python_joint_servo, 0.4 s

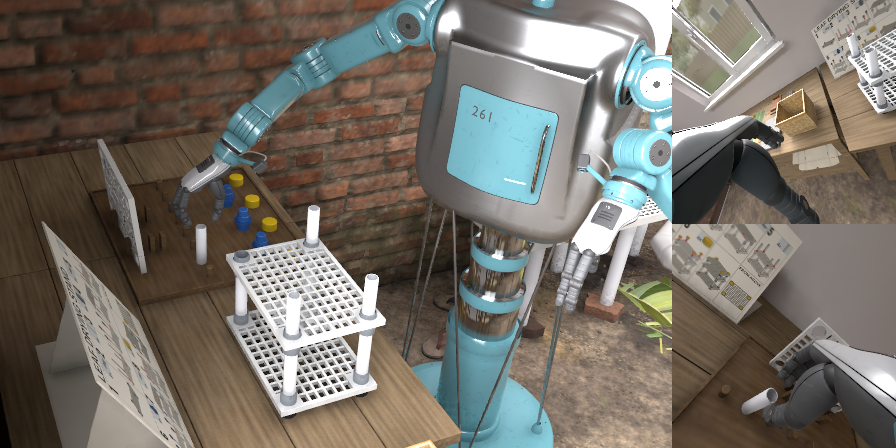R joints -6 56 -3 104 24 -62 57, 417 -498 122, 0 1 -100, 82 -57 0, 41, tips 15 19 125, 21 75 125, 4 74 125. L joints 20 43 -6 144 38 -107 38, 387 272 310, 0 0 -100, -100 0 0, 96, tips 15 12 123, 21 -106 124, 4 -106 125. Torso joints 357. Base. Camera 1481 524 1037, -71 -46 -53, -58 81 7
right.servo_j([-0.100, 0.978, -0.046, 1.809, 0.417, -1.075, 0.996])
right.gripper.move(0.041)
right.move_thumb(0.015, 0.019, 0.125)
right.move_index(0.021, 0.075, 0.125)
right.move_middle(0.004, 0.074, 0.125)
left.servo_j([0.352, 0.744, -0.109, 2.508, 0.656, -1.864, 0.669])
left.gripper.move(0.096)
left.move_thumb(0.015, 0.012, 0.123)
left.move_index(0.021, -0.106, 0.124)
left.move_middle(0.004, -0.106, 0.125)
torso.move(0.357)
base.move(0.000, 0.000, 0.000)

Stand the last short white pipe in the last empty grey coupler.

right.servo_j([-0.099, 0.972, -0.051, 1.803, 0.407, -1.067, 0.996])
